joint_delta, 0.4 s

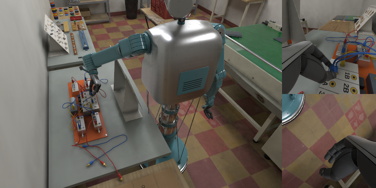R joints -14 14 -1 33 0 -23 1, -22 -415 569, -68 -22 -70, 73 -11 -67, 25, tips 15 27 124, 21 67 125, 4 67 126. L joints 48 54 -78 64 -99 111 59, 246 502 905, -39 52 -76, 82 57 -3, 2, tips 12 -35 124, 16 -59 125, 7 -45 63. Torso joints 436. Base. Camera -797 554 1795, 69 -28 -67, -36 -93 2

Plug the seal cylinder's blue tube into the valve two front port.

R500500500500500500500501t500500500i500500500m500500499 L498474491466474478514498t501490498i501508498m500500500 B500500500
